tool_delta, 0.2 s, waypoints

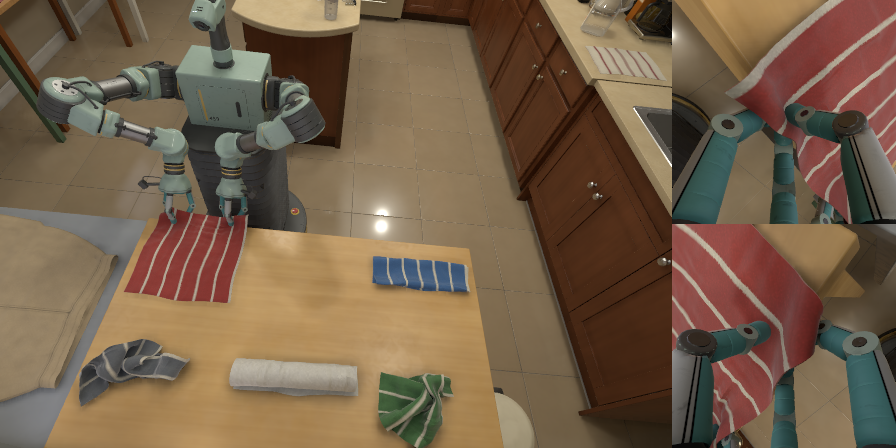R -449 980 690, -4 82 -57, 6 58 82, 21, tips 0 -22 144, 15 9 144, -14 9 144. L -269 972 680, -4 85 -53, -6 -53 -84, 0, tips 0 9 145, 4 -3 144, -6 -4 144. Base. Camera 1848, 6 82 58, 100 -7 0

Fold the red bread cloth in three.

R500499496498500500479t500514494i484490491m515490491 L500500501500499501522t500479486i475515478m525515478 B500500500
